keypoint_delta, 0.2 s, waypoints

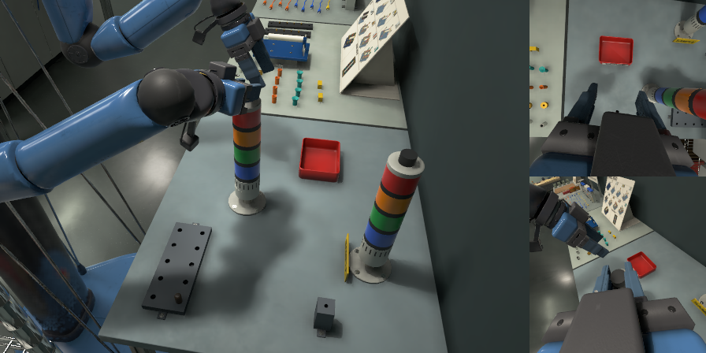R -25 381 632, 45 41 79, 87 1 -50, 25. L 4 439 792, 46 88 -12, -26 0 -97, 68. Base. Camera 1503, 2 69 72, 100 -2 0

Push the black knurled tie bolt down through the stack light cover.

R499502499481499512524498486 L499501500502498499503499499 B500500500
